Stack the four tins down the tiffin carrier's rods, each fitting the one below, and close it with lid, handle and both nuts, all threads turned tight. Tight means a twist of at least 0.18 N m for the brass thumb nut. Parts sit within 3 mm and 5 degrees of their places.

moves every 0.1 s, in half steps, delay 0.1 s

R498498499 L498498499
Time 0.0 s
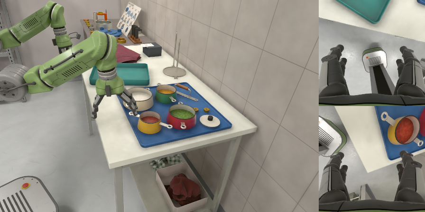C533 R466618422509599511599490506126t518426647i518574647m482574647r482426647e390588409 L390619527515599497554489417126t518574647i518426647m482426647r482574647e319585493

Lt500502499i500498499m500498499r500502499
Lt500510495i500490495m500490495r500510495
R496498500 L496500500t500519488i500480489m500480489r500520489
Lt500523483i500476484m500476484r500524484
Lt500518485i500480486m500480486r500520486
hold
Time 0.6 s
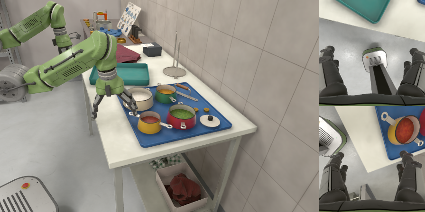C533 R466618422509599511599490506126t518426647i518574647m482574647r482426647e390588409 L390619527515599497554489417126t518598630i518403633m482403633r482597633e319585493

hold
hold
hold
R498494499 L498494499
R498480499e502484501 L498480499e502482501
R498464499e502468501 L497464501e502466501
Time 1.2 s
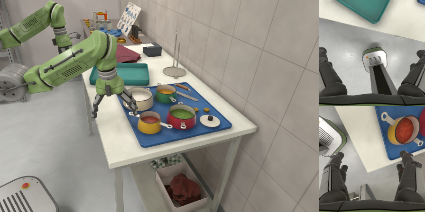C533 R466617422509599511599490506126t518426647i518574647m482574647r482426647e390586409 L390617527515599497554489417126t518601627i518398629m482398629r482602629e319584493

R496450499e502454501 L497450501e502454501
R496446500e502450501 L496446499e502450501
R496448500e502450501 L496448499e502452501
R497452501e502454501 L496454499e502456501
R497456501e500458500 L497458501e502458501
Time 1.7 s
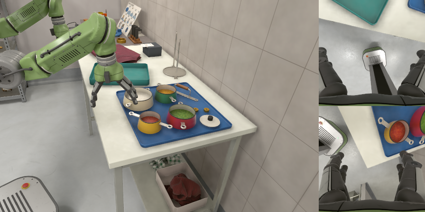C533 R466604422509599511599490506126t518426647i518574647m482574647r482426647e390574409 L390604527515599497554489417126t518601627i518398629m482398629r482602629e319572493

R497456501e500458500 L497456501e502456501
R496458499e500460500 L497458501e500458500
R496466499e500464500 L496466499e500464500
R496480499e497478501 L496482499e499478497
hold
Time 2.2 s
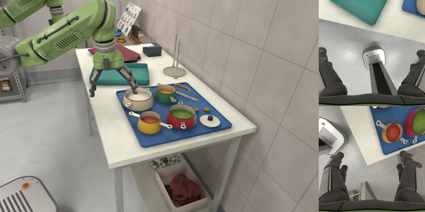C533 R466595422509599511599490506126t518426647i518574647m482574647r482426647e390564409 L390595527515599497554489417126t518601627i518398629m482398629r482602629e319562493

hold
hold
hold
hold
B502501497
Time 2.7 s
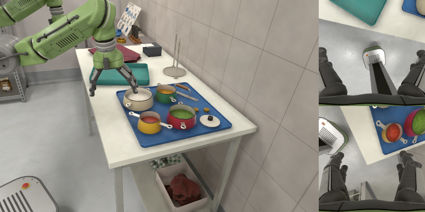C533 R466595422509599511599490506126t518426647i518574647m482574647r482426647e390564409 L390596527515599497554489417126t518601627i518398629m482398629r482602629e319562493

B507502489
L497498501 B514504479
B522506469
B529508460
B535510451
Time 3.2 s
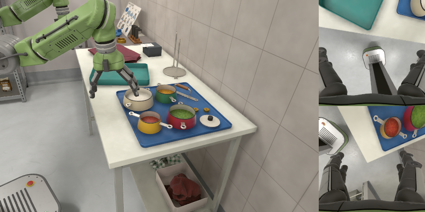C533 R469595416510599511599490498126t518426647i518574647m482574647r482426647e393564410 L402595527515599496547489412126t518601627i518398629m482398629r482602629e329562500

B540511442
B545512435
B549512429
B552513424
B555514420
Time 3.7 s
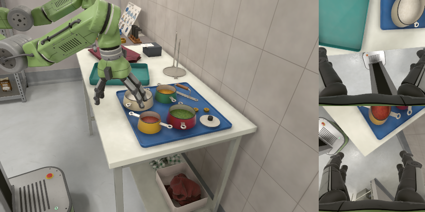C533 R476595399513599508596490474126t518426647i518574647m482574647r482426647e400564411 L437595523513599492525489404126t518601627i518398629m482398629r482602629e359562514

B557514417
B559514416
B559514416
B558514417
B556514419
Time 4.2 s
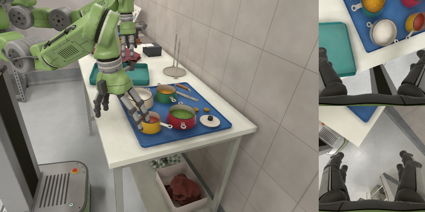C533 R478595377514599503584490447126t518426647i518574647m482574647r482426647e409564410 L478595507510599489495489401126t518601627i518398629m482398629r482602629e401562520

B553513423
B549513429
B546512434
B541511441
B535509449
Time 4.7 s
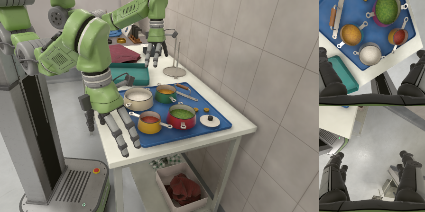C533 R475595357515599500568490427126t518426647i518574647m482574647r482426647e416564408 L508595483507599487470489405126t518601627i518398629m482398629r482602629e435562516

B529508458
B523507467
B516505476
B509503487
hold
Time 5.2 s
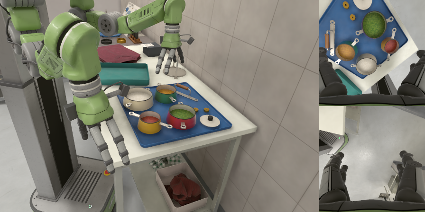C533 R472595349514599498559490420126t518426647i518574647m482574647r482426647e418564406 L518596470505599486460489409126t518601627i518398629m482398629r482602629e450562512

hold
hold
hold
hold
hold
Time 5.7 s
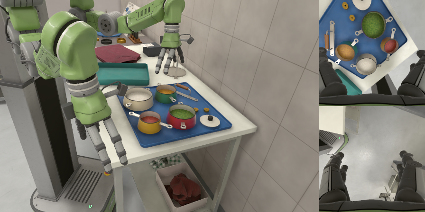C533 R471595349515599498560490420126t518426647i518574647m482574647r482426647e419564406 L518595471506599486460489409126t518601627i518398629m482398629r482602629e450562512

hold
hold
hold
L504496512500492500500t500498502i500503502m500503502r500497502
L514496525499484502500t500492506i500509505m500509505r500491505
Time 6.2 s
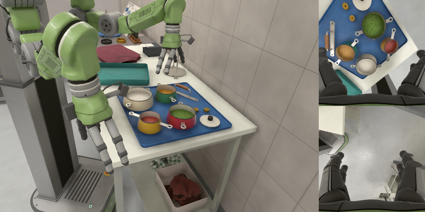C533 R472595349515599498559490420126t518426647i518574647m482574647r482426647e419564406 L518595471506599486462489408126t518601627i518398629m482398629r482602629e451562512

L523494539499474504500t500494505i500505503m500505503r500495503
L529492551499466504500t500493504i500510507m500510507r500490507
L531490558499460504500t500498502i500502501m500502501r500498501
L528488559499460504500t500496503i500504502m500504502r500496502
L525488560499460504500
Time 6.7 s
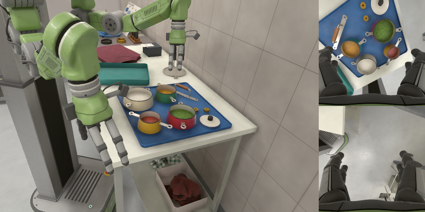C533 R472595349514599498560490420126t518426647i518574647m482574647r482426647e419564406 L526593483506599487491487401126t518593634i518408635m482408635r482592635e454561515

L525490560499460504500t500496503i500503502m500503502r500497502
L525490562499460504500t500489506i500518508m500518508r500482508
L525490562499462504500t500501500i500502501m500502501r500498501
L522488563497462503500t500498501i500508504m500508504r500493504
L520490564497460503500t500504499i500493497m500493497r500507497
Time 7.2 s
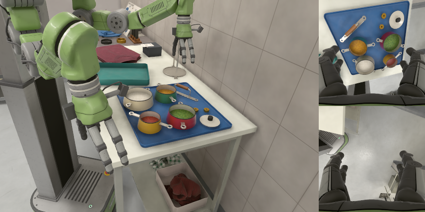C533 R472595349515599498559490420126t518426647i518574647m482574647r482426647e419564406 L532591497507599487523486404126t518587638i518417640m482417640r482583640e458560519

L517490565499460504500t500501500
L515490564499462504500i500494497m500494497r500505497
L512490565499462504500
L512488567499460502500
L510488567499460504500
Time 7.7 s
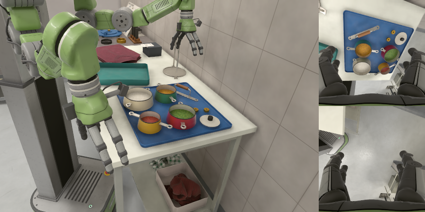C533 R472595349514599498559490420126t518426647i518574647m482574647r482426647e419564406 L537588516509599488559485421126t518589637i518411637m482411637r482589637e461558526

L508490566497460503500
L507490568497460503500e509490525
L505490569497462503500e507490525
L503488568499462504500
L498492568499460504500
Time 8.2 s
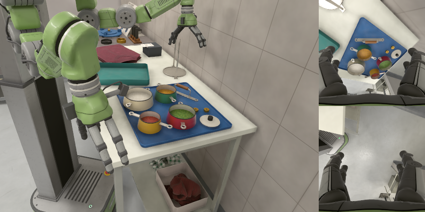C533 R472595349514599498560490420126t518426647i518574647m482574647r482426647e419564406 L539586532510599488582485444126t518589637i518411637m482411637r482589637e463556531

L496490568497460503500
L496490568497460503500
L494490569497460503500
L492490568497462503500
L489488569497462503500
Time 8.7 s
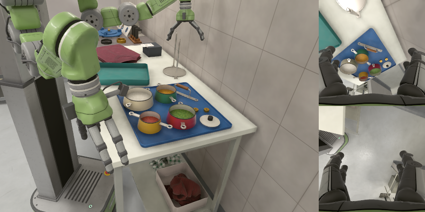C533 R472595349514599498560490420126t518426647i518574647m482574647r482426647e419564406 L539584551511599488597487481126t518589637i518411637m482411637r482589637e465555540

L489490569499460504500
L488490568499460504500
L484490567497460503500
L481488568497462501500
L479488567497462503500
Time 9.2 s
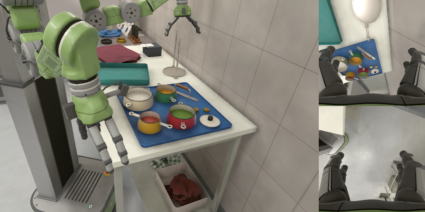C533 R472595349514599498560490420126t518426647i518574647m482574647r482426647e419564406 L536581569512599489598490517126t518589637i518411637m482411637r482589637e464553547

L478490566497460503500
L476490566497460503500
L474492565497460503500
L473490562495462502500
L471494562495462502500
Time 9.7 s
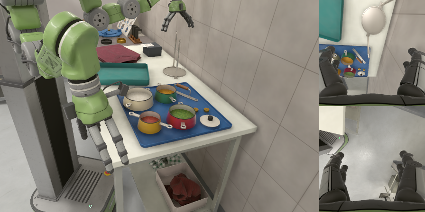C533 R472595349514599498560490420126t518426647i518574647m482574647r482426647e419564406 L530579586513599490586494551126t518589637i518411637m482411637r482589637e463550555

L470496559497462503500
L468496558497460503500
L467498556497460503500
L467498556495462502500
L468498552496464500500
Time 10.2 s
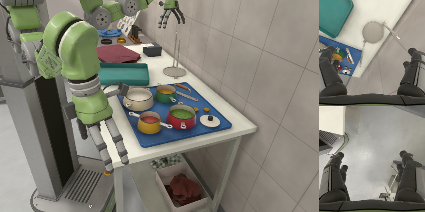C533 R472595350514599498560490420126t518426647i518574647m482574647r482426647e419564406 L523579600514599490566498575126t518589637i518411637m482411637r482589637e460549560

L473498541497470501500
L478500528499480502500
L487498512499490502500
L494498504500496500500
hold
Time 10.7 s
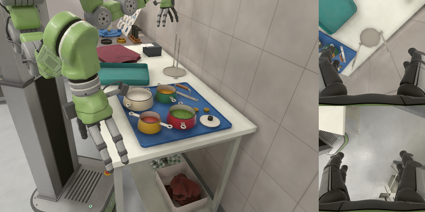C533 R472595350514599498560490420126t518426647i518574647m482574647r482426647e419564406 L518579608515598491550501587126t518589637i518411637m482411637r482589637e458549565

hold
hold
hold
L496498499
L494498498
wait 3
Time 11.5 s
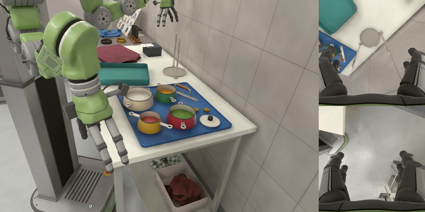C533 R472595350514599498560490420126t518426647i518574647m482574647r482426647e419564406 L518579608515598491550500587126t518589637i518411637m482411637r482589637e458549564

L504498480501496498500t500498501i500501501m500501501
L511498457501494496500t500494503i500508504m500508504r500493503e497508471
L520498430503490497500t500498502i500502502m500502502r500499501e495512455
L526498414504486495500t500497502i500505503m500505503r500496503e491518447
L530502404503484493500t500491504i500514506m500514506r500487506
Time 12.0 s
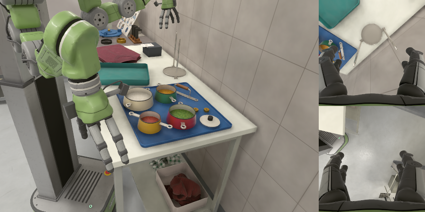C533 R472595350514599498559490420126t518426647i518574647m482574647r482426647e419564406 L522579595518598495543497590126t518585640i518415640m482415640r482586638e456552556

L534506404500486489500t500500499i500501500m500501500r500501499
L539510408498486488500i500496498m500496498r500503499e496540455
L542516411499486487500
Re501498498 L547518415497486486500t500503499e502540462
L549522416493486484500
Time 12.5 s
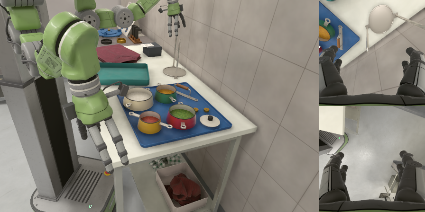C533 R472595349514599498560490420126t518426647i518574647m482574647r482426647e419564406 L533582572529596499530492595126t518585639i518415640m482415640r482586639e456562544

L550522414494486483500
L549522412494486483500
L545522410494488483500
L540524406492488482500
L529524402492488484500
